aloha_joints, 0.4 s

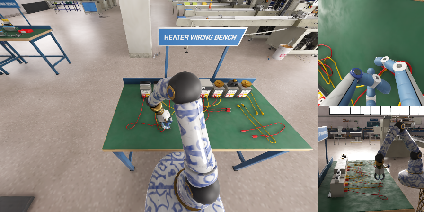R joints -20 33 7 112 -31 58 -30, 421 72 50, -9 -47 -88, 17 86 -48, 26, tips 0 28 102, 15 9 146, -15 9 147. Torso joints 539. Base. Head 0 49. Camera 18 151 711, 66 0 -75, 0 -100 0
[-0.358, 0.573, 0.125, 1.957, -0.541, 1.019, -0.516, 0.18, 0.000, 0.028, 0.102, 0.015, 0.009, 0.146, -0.015, 0.009, 0.147, 0.539, 0.000, 0.000, 0.000, 0.000, 0.851]

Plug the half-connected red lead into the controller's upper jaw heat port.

[-0.414, 0.643, 0.151, 1.815, -0.473, 1.119, -0.454, 0.18, 0.000, 0.028, 0.102, 0.015, 0.009, 0.147, -0.015, 0.009, 0.147, 0.539, 0.000, 0.000, 0.000, 0.001, 0.851]
